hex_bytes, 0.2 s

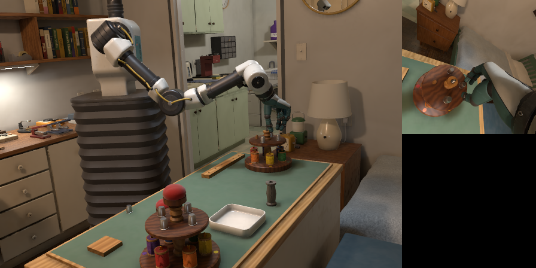R 251 317 1315, 0 100 0, 81 0 59, 27, tips 15 26 124, 24 67 125, 7 68 126, -10 40 66, -22 39 59. Base. Camera 479, -2 24 97, 100 7 0

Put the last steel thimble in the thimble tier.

7CE6417A37EA8006FFB80800800800800800800800800800800800800800800800800800800
